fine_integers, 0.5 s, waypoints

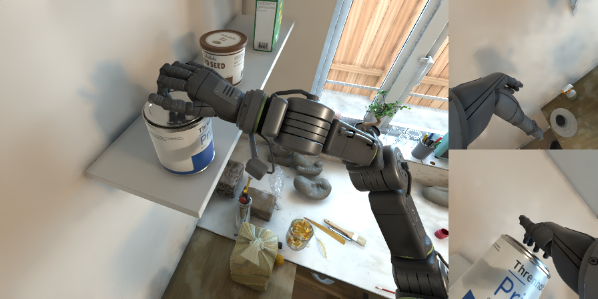R 640 -153 1796, 87 -2 -50, 50 6 86, 0, tips 54 80 67, 20 58 85, 4 66 93, -10 59 87, -27 52 74. L 507 213 1587, 0 0 -100, -100 0 0, 81, tips 13 10 103, 18 -89 104, 3 -90 105, -11 -90 102, -24 -88 86. Camera 449 90 2019, 26 -62 -74, -93 -36 -3
63962,-15266,179649,15356,16088,8667,0,5421,7988,6677,1957,5781,8518,402,6626,9287,-1045,5885,8689,-2658,5179,7392,50657,21301,158699,22204,-22183,-4,8060,1265,1034,10331,1775,-8903,10426,334,-8952,10525,-1056,-9013,10209,-2366,-8787,8575

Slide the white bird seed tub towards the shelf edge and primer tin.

62184,-28849,179522,16371,14619,7821,0,5437,7965,6687,1957,6681,8818,402,7026,9287,-1145,6585,8889,-2658,5779,7592,50505,20889,158762,22217,-22202,4,8060,1265,1033,10331,1775,-8903,10426,334,-8952,10525,-1056,-9013,10209,-2366,-8787,8575
